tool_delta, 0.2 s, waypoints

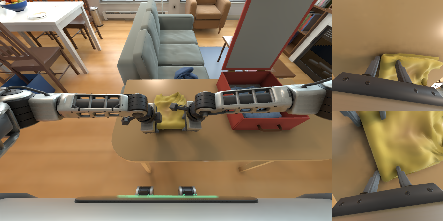R 88 492 277, -16 97 21, 0 -21 98, 46. L -45 492 268, 20 96 20, 1 -20 98, 44. Base. Head 0 54. Camera 515, 0 81 58, 100 0 0

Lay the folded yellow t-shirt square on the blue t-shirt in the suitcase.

R500500501 L499500501 B500500500
